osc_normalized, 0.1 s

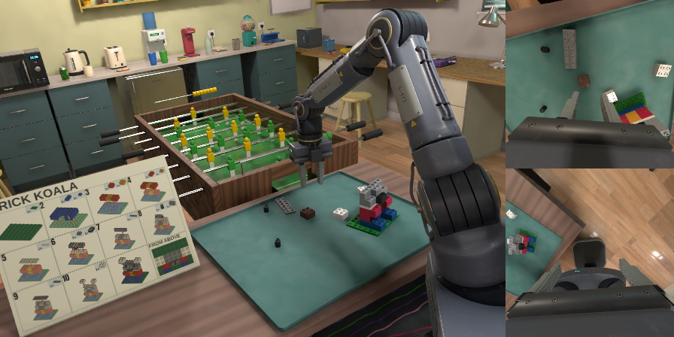R 376 -34 380, 0 0 -100, 0 -100 0, 110. L 389 517 117, -1 0 -100, 51 -86 0, 40. Base. Camera -637 341 642, 86 29 -41, 28 -96 -10

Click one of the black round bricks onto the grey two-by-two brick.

[0.000, 0.000, 0.000, 0.000, 0.000, 0.000, -1.00, 0.011, 0.121, -0.027, -0.004, 0.004, -0.110, 0.27, 0.000, 0.000, 0.000]
